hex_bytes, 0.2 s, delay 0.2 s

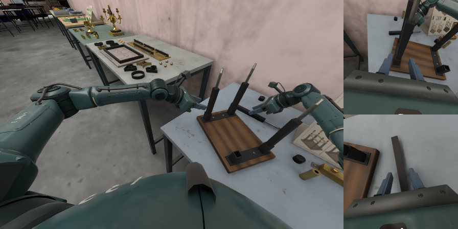R 452 446 463, -37 84 40, 74 1 67, 44. L 129 336 392, 84 50 23, 27 -1 -96, 42. Base. Head 10 46. Camera 484, 0 72 70, 100 0 0

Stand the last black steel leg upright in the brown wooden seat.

7FF7FE8408008008009898008008008008008009D4800800800800800
